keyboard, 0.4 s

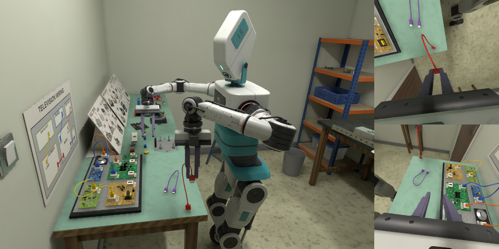R -195 535 1186, 9 73 -68, -99 -1 -14, 42. L 31 507 773, 2 98 -19, 100 0 10, 20. Base. Camera 1565, 1 37 93, 100 -2 0

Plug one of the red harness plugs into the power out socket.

R> d15 f21 s25 i1 L> r50 s5 i16 q1 j2 x20
